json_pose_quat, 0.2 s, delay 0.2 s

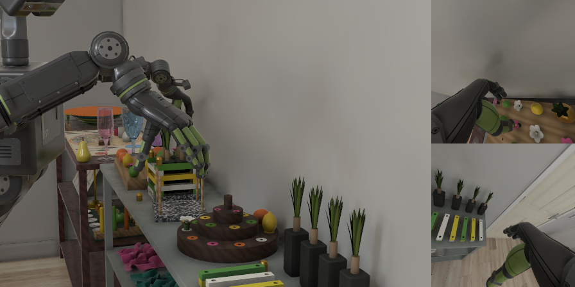R 432 -452 318, 0 0 -100, 98 -22 0, 96, tips 15 -12 123, 21 106 124, 4 106 125, -13 107 122, -28 104 102. L 359 723 204, -7 14 -99, -58 -81 -7, 52, tips 15 -14 124, 24 -80 125, 6 -80 125, -10 -40 66, -21 -39 59. Base. Camera 532 -1556 580, -2 98 -19, 100 2 1
{"right": {"position": [0.432, -0.452, 0.318], "rotation": [0.001, -0.781, -0.625, -0.001], "gripper": 0.096, "thumb": [0.015, -0.012, 0.123], "index": [0.021, 0.106, 0.124], "middle": [0.004, 0.106, 0.125], "ring": [-0.013, 0.107, 0.122], "little": [-0.028, 0.104, 0.102]}, "left": {"position": [0.359, 0.723, 0.204], "rotation": [0.054, -0.950, 0.302, 0.056], "gripper": 0.052, "thumb": [0.015, -0.014, 0.124], "index": [0.024, -0.080, 0.125], "middle": [0.006, -0.080, 0.125], "ring": [-0.010, -0.040, 0.066], "little": [-0.021, -0.039, 0.059]}, "base": [0.000, 0.000, 0.000]}

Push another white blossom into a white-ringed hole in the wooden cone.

{"left": {"position": [0.366, 0.779, 0.132], "rotation": [0.053, -0.982, 0.173, 0.058], "thumb": [0.014, -0.013, 0.124], "middle": [0.006, -0.081, 0.125]}}
